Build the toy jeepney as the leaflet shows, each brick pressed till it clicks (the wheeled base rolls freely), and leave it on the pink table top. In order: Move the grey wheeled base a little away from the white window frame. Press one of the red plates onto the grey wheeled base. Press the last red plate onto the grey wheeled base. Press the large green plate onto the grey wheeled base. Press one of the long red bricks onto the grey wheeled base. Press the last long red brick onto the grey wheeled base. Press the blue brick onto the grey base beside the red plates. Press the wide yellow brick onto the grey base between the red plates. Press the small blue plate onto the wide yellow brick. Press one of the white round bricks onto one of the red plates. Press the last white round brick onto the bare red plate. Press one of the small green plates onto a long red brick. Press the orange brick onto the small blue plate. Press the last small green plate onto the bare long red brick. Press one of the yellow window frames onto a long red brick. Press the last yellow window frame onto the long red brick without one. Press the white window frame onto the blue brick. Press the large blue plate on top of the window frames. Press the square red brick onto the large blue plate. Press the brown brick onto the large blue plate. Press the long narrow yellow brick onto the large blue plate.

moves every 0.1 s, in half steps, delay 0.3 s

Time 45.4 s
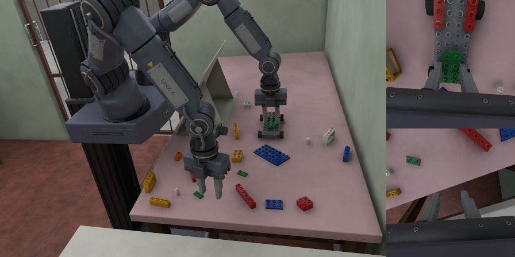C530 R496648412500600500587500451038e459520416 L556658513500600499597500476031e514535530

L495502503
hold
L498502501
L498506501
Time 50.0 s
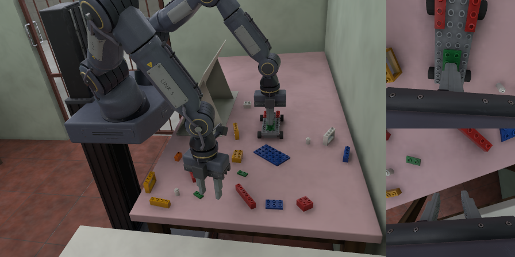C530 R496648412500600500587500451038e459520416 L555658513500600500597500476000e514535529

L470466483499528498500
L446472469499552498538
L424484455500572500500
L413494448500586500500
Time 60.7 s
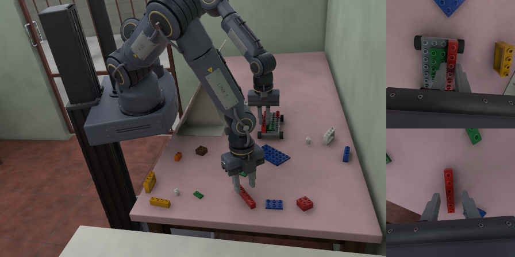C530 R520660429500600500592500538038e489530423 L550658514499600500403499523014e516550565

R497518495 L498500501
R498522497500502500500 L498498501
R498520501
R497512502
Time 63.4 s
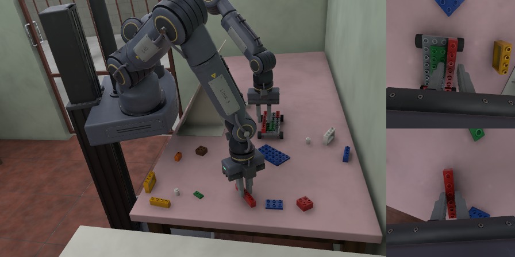C530 R520662428500600500593500536014e491531423 L549654515500600500402500521023e515546566

R549466603500520500500 L444428573500404500500
R555480614500522500500 L443432574501400502500
R556488615500524500500 L443434574501400502500
R558492616500524500500 L443434574501398502500e431424536
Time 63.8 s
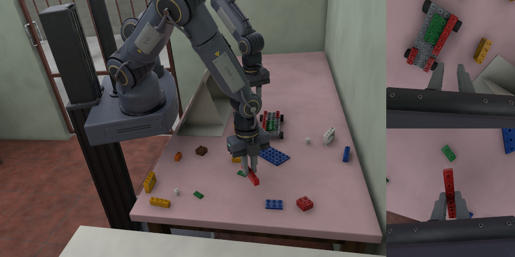C530 R528652445500600500597500524014e495523434 L540638528501600500408501461023e505525574

R555496614500524500500 L443436571499402503500
R557496617499524498500 L445436570498404501500
R556496615499524498500 L451444564500414500500
R557498617502524499500 L462458547501436502500
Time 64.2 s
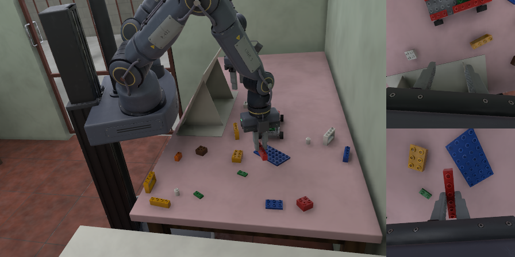C530 R543651473499600500600501504014e508524450 L526622545500600499468500405053e489507581

R557500613502524499500 L476476527501462502500
R553504606502522499500 L489488513501482502500
R546508594500520500500
R531512563499514498500
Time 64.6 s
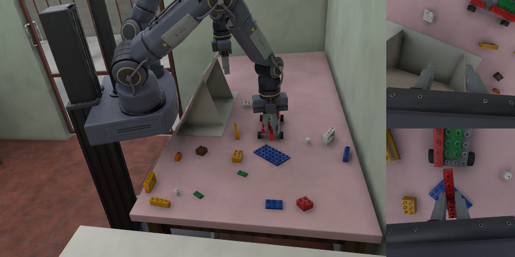C530 R555651499500600500599500485014e517529467 L520614554501600500510500400053e476499586

R515512535501508497500
R506508515
hold
hold
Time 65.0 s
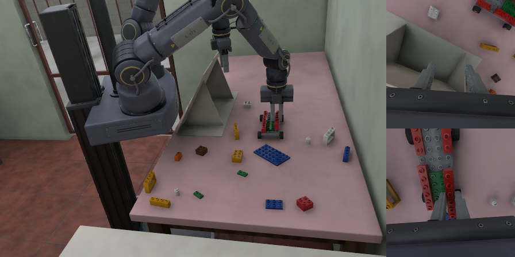C530 R561654511500600500597500476014e522535478 L519614554500600500510500401053e476499587

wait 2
R500502500
R500506500
R499506498
R497506499
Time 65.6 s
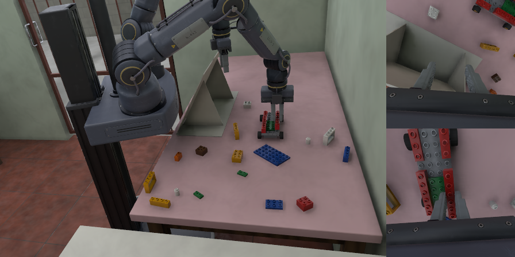C530 R562654511500600500597500476014e522536478 L519614554500600500510500401053e476499587

R496506500
R497504502
R497502502
R496502500
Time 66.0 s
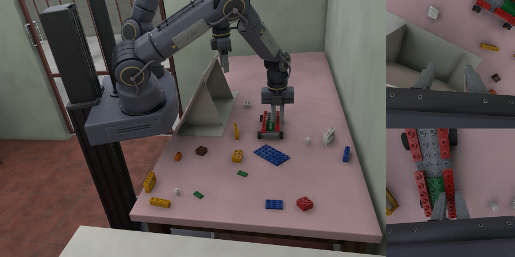C530 R562656511500600500597500476014e522537479 L519614554500600500510500401053e476499587

R496504500
R497504499
R497504499
R497508499
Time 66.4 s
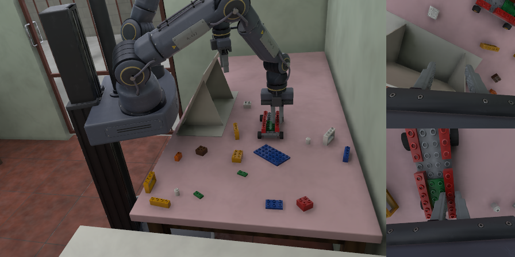C530 R561657511500600500597500476014e523537479 L519614554500600500510500401053e476499587

R497512499
R497516499
R496518497
R496518497
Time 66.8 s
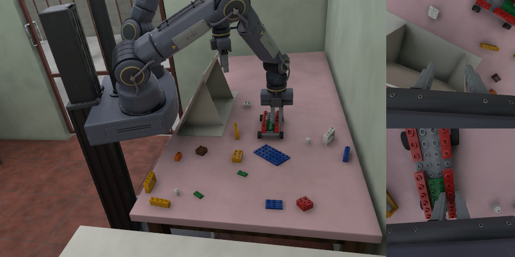C530 R561657511501600500597499476014e523538479 L519614554500600500510500401053e476499587

hold
hold
R497508499
R497500499498500501510
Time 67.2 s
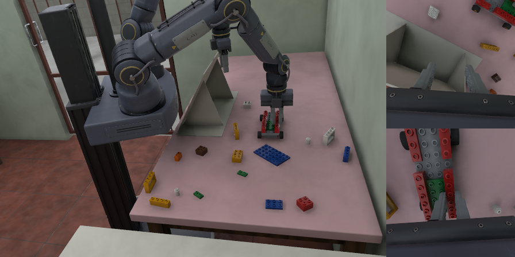C530 R561658512501600500597499476014e523538479 L519614554500600500510500401053e476499587

R497498499498500501509
R497498499500500500500
hold
R498496501 L498496501
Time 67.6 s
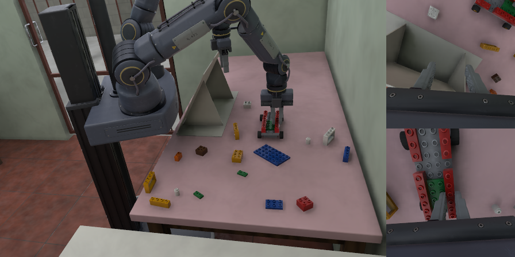C530 R561658512500600500597500476015e523538480 L520614554500600500510500401053e476499587

R498484501 L498488501
R503472496 L497476499
R516472480500504500500 L496456500
R535478460500506500540 L497436502
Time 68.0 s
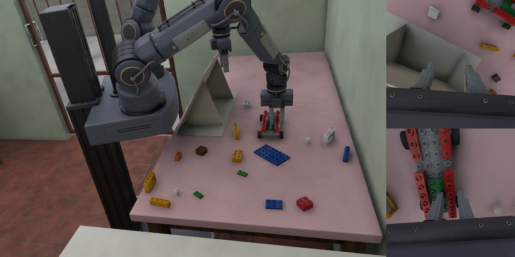C530 R561657512500600500597500476023e523537479 L520614555500600500510500401053e475498587

R555488439500510500540 L498428501
R571498423500514500540 L497430499
R576506416500516500540 L497448499
R577510413500514500540 L497470502
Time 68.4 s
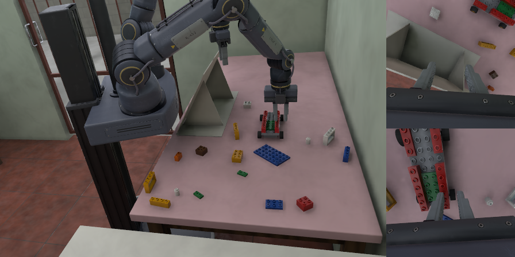C530 R567652506500600500596500473023e522537474 L519603555500600500510500401053e468495591

R579514412500514500540 L498486501
R575516417499516498528 L497496499
R570518421499514498500
R561520433499512498500
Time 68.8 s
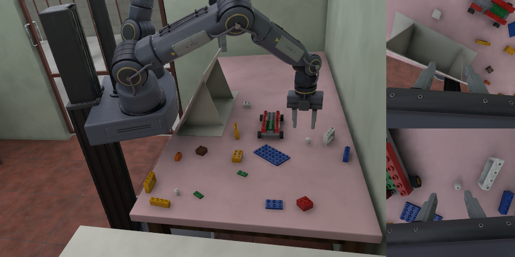C530 R587654485499600500592501461070e526549466 L519593555500600500510500401053e463494593

R541522454499508498500
R520520475499504498500
R508510491
hold
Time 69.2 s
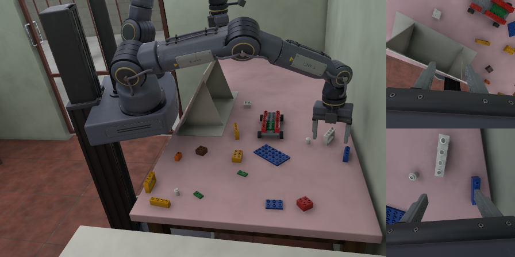C530 R600659470499600500588501453084e529567465 L519593555500600500510500401053e463494593

hold
hold
hold
hold
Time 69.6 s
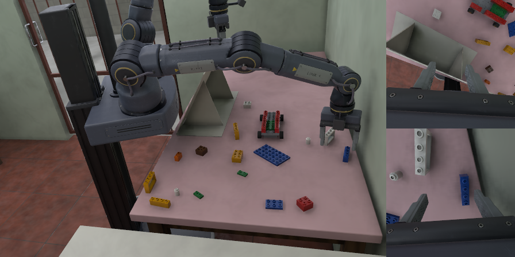C530 R601660469500600500588500452084e529570465 L519593555500600500510500401053e463494593

R499496503
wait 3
R497504499500498500500
R496510497500496500500
R496520497500496500500
